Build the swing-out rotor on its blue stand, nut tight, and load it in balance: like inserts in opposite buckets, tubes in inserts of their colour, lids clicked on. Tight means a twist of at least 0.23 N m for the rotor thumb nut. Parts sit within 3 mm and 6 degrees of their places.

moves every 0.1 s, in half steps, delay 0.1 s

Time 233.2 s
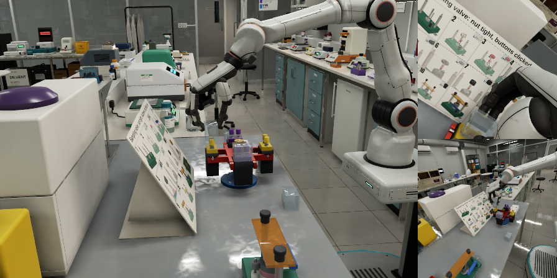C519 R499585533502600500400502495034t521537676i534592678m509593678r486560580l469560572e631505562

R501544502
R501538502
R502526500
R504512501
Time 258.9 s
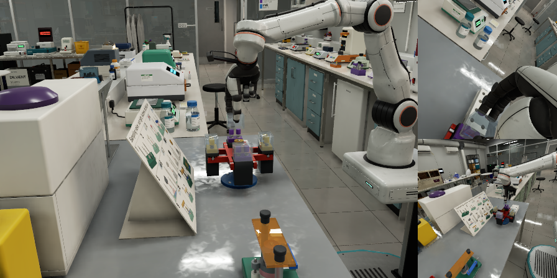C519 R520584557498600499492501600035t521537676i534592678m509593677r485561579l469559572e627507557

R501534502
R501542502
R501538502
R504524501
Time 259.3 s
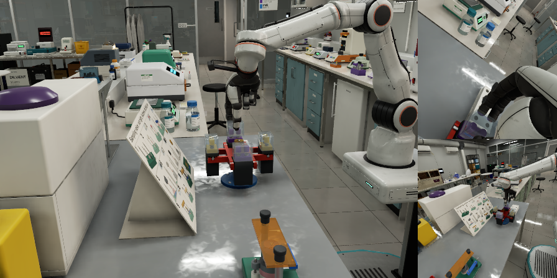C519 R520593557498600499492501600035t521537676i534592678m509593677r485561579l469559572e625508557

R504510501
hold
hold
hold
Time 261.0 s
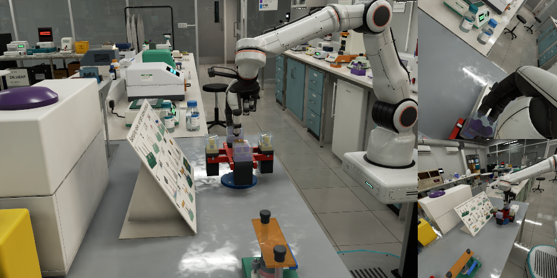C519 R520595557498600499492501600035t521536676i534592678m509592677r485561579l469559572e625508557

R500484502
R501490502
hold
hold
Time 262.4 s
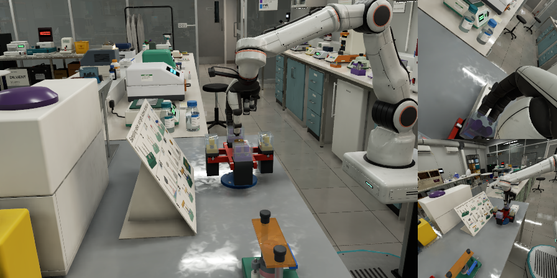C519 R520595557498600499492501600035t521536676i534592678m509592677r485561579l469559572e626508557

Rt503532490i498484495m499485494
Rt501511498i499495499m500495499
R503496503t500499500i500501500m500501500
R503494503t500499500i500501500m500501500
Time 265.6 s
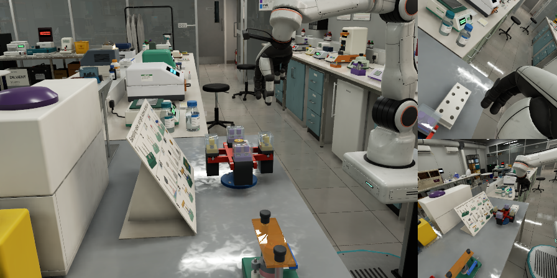C519 R545569560498600499492501600070t521521677i534612678m509612678r486557594l470555585e651501565

hold
hold
hold
hold
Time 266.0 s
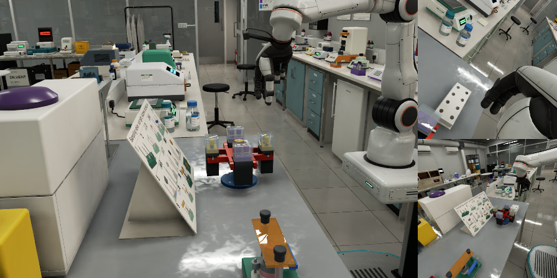C519 R545569560498600499492501600070t521521677i534612678m509612678r486557594l470555585e651501565

done
